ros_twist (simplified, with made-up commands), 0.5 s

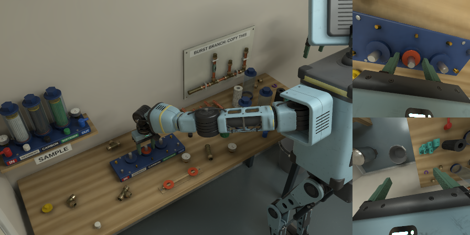R 402 -331 273, 0 1 -100, 0 100 1, 110. L 469 672 55, -1 3 -100, 1 100 3, 60. Base. Camera -506 1095 1190, 64 -39 -67, -54 -84 -2

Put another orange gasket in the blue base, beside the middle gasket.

right_twist: {linear: {x: 0.000, y: 0.000, z: 0.000}, angular: {x: 0.00, y: 0.00, z: 0.00}}
right_gripper: {position: 0.110}
left_twist: {linear: {x: -0.016, y: -0.010, z: 0.080}, angular: {x: -0.03, y: 0.00, z: -0.06}}
left_gripper: {position: 0.060}
cmd_vel: {linear: {x: 0.000, y: 0.000}, angular: {z: 0.000}}
